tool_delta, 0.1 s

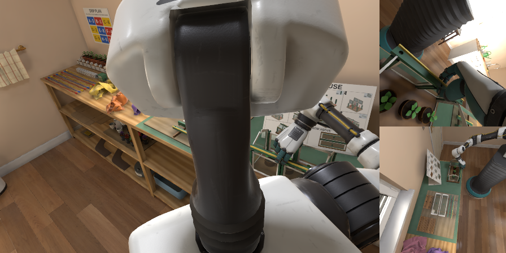R 260 638 639, -22 95 23, -71 0 -71, 13, tips 15 33 124, 24 60 126, 6 61 126, -10 43 56, -22 42 50. Base. Camera 1555, -7 58 81, 99 13 0

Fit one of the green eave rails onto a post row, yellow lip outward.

R501500505500500500487t503518494i498489496m499491496r500500500l500500500 B500500500
